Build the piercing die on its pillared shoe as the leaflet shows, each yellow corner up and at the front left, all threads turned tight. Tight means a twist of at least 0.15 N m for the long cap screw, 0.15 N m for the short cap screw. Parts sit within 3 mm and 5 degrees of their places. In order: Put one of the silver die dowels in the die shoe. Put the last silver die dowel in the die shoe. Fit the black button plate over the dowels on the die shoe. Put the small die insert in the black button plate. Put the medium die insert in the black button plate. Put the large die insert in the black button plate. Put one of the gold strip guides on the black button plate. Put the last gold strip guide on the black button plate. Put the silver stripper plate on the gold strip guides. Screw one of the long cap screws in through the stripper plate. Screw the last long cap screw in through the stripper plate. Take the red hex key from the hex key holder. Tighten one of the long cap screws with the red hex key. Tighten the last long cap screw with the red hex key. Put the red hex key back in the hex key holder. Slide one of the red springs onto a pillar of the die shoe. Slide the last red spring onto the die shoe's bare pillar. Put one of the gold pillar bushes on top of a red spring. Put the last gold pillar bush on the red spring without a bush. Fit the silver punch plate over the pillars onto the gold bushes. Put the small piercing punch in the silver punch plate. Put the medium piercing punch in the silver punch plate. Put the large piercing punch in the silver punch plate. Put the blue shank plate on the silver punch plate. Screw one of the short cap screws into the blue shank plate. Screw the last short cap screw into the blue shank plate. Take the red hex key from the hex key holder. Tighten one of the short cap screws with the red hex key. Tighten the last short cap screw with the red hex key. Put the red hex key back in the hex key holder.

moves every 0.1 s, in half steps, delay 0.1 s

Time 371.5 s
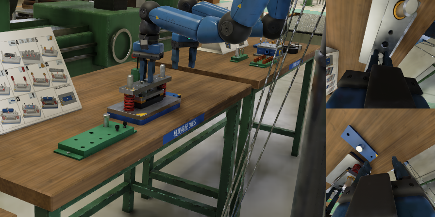C518 R526601705501600500586499551065e603553688 L493603653500600500595500468017e556546604

hold
hold
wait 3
L500488500
L498474499
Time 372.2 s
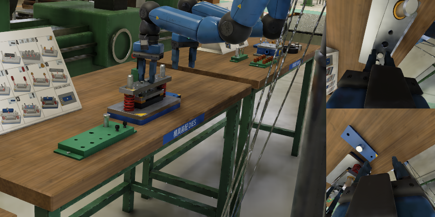C518 R526601705501600500586499551065e603553688 L493603653500600500595500468027e556546604

L495458492502498501500
L489446480502496501500
L479450460501492503500
L468462440502486504507
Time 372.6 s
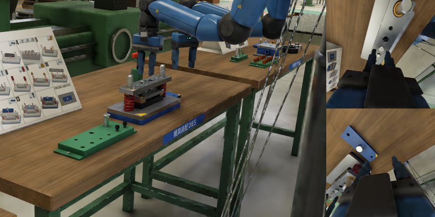C518 R526601705501600500586499551065e603553688 L492595651499600501595501470027e556546603

L461478421501482503500
L456492409501478503500
L455504404499476502500
L454512401498476499500
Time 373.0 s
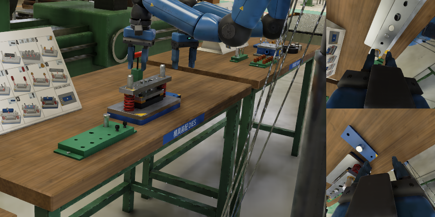C518 R526601705501600500586499551065e603553688 L484589635497600502598504483034e555547597

L455520404498474499500
L456530405498474499500
L460540407499474497500
L463546413499474497500
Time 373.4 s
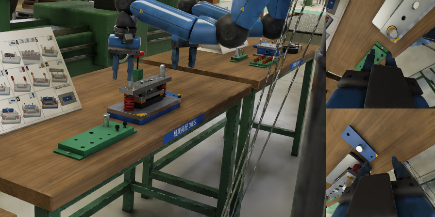C518 R526601705501600500586499551065e603553688 L474594613497600501600503502034e551546591

L468552428498478499500
L476554446498484499500
L485550466498492499500
L493540484498496499500
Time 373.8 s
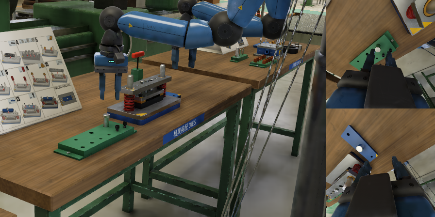C518 R526601705501600500586499551065e603553688 L467605597500600501598500518034e546544587

L499526495
L500514500
hold
hold
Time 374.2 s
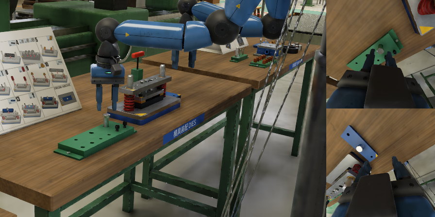C518 R526601705501600500586499551065e603553688 L466612595501600500598500520034e544544586

L500500500
hold
L500502500
L500512500
L499522502
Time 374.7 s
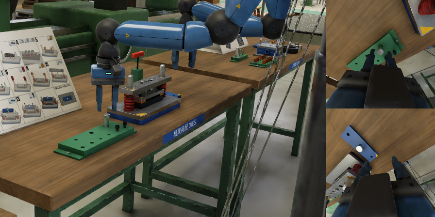C518 R526601705501600500586499551065e603553688 L466612595500600500598500520034e544544586

L499522502502502501500
L500516500
L501510498500500500500
hold
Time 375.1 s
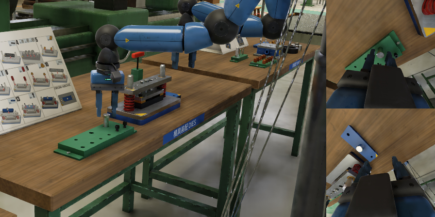C518 R526601705501600500586499551065e603553688 L466617595500600500598500519034e544543586

hold
L500498500500500500466
hold
hold
hold
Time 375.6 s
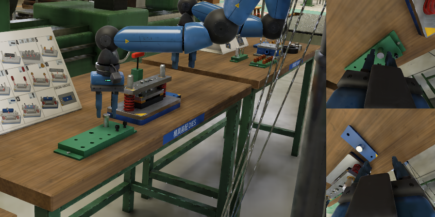C518 R526601705501600500586499551065e603553688 L466617595500600500598500519032e544543586

hold
hold
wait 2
L500474500
L502446501
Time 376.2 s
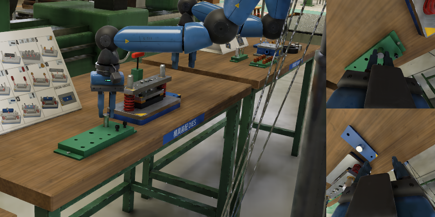C518 R526601705501600500586499551065e603553688 L465617595500600500598500519021e544543586

L504424509499502502500
L511414520501504503500
L520414537500512504500
L525418552497518505500
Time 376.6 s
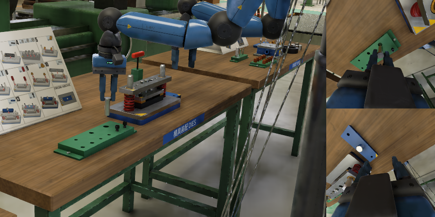C518 R526601705501600500586499551065e603553688 L467602597498600500598502518021e547545587

L531424565497522505500
L537430575497526505500
L540436582497526505500
L543444585499526506500
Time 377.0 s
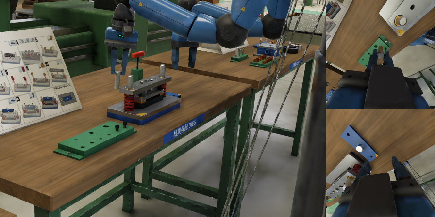C518 R526601705501600500586499551065e603553688 L473585610493600499600507502021e552546591

L543460588500528504500
L545478594501528503500
L546492599503526499500
L548504600503526495500
